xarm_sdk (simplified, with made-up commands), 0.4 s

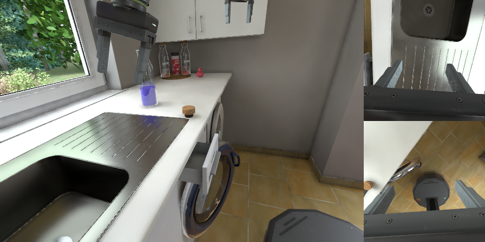R 598 47 1168, 0 0 -100, 0 -100 0, 110. L 296 629 1040, 8 32 -94, 65 70 29, 79. Camera -103 665 1089, 84 -36 -41, -42 -90 -7
right.set_servo_cartesian([598.2, 46.6, 1167.5, 179.9, 0.1, 0.0])
right.set_gripper_position(850)
left.set_servo_cartesian([296.0, 629.4, 1039.5, 162.8, -8.8, 139.5])
left.set_gripper_position(610)

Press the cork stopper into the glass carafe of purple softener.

right.set_servo_cartesian([598.2, 46.6, 1167.4, 179.9, 0.1, 0.0])
left.set_servo_cartesian([316.2, 596.9, 1019.9, 158.6, -14.6, 125.2])
